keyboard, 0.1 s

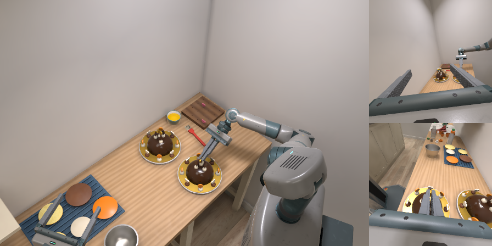R 150 1299 916, -54 64 -54, -71 0 70, 5. L -312 1005 502, 27 7 96, 96 8 -28, 128. Base. Camera 2342, 3 75 66, 100 -5 0

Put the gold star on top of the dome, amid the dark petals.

-
